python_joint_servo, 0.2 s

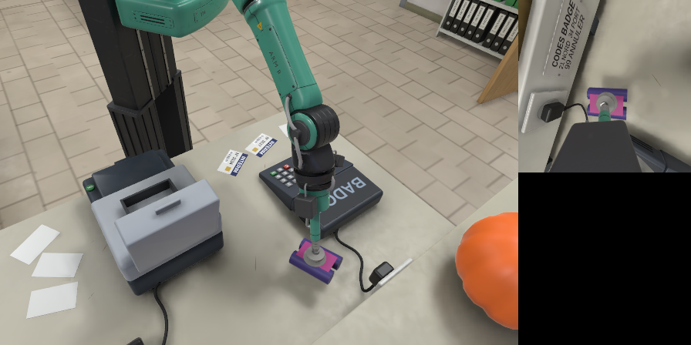R joints 38 79 -3 55 -16 27 76, 580 -451 61, 25 -35 -90, -94 14 -31, 0. Torso joints 901. Camera 564 -784 659, -21 64 -74, 94 34 3
arm.servo_j([0.667, 1.371, -0.058, 0.956, -0.281, 0.463, 1.329])
arm.gripper.move(0.000)
torso.move(0.901)

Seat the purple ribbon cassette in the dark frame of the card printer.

arm.servo_j([0.685, 1.221, -0.016, 1.128, -0.239, 0.326, 1.172])
